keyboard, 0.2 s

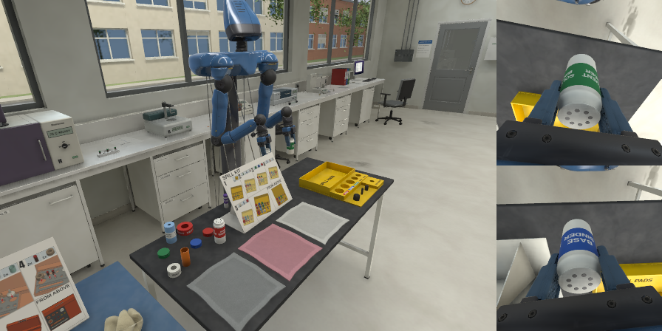R 101 639 1677, 18 98 -12, 54 0 84, 52. L 284 637 1874, 15 98 -14, 68 0 73, 53. Base. Camera 832, -1 39 92, 100 3 0

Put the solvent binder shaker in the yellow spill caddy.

R> x6 L> x6 B 0 21 0.0
